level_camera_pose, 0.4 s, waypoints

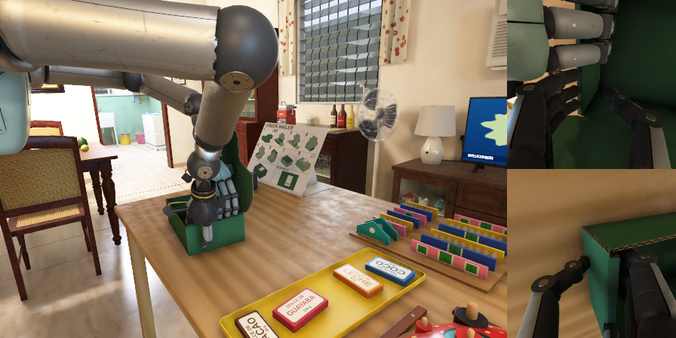R -150 374 711, -14 95 27, -44 -30 85, 5, tips 0 -10 144, 23 13 146, 0 13 146, -23 13 147. L -95 321 768, 19 93 -31, -41 36 84, 30, tips 0 25 145, 23 -23 147, 0 -23 146, -23 -22 146. Base. Camera 411, -1 25 97, 100 4 0
R462593428486595527456470585005t500500500i500500500m500500500r500500500 L476580442519593469459536584030t500500500i500500500m500500500r500500500 B500500500

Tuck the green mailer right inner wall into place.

R463593428486595527456469585000t500512494i500494498m500493497r500493497 L476578443517595474458531585029t500501500i500506499
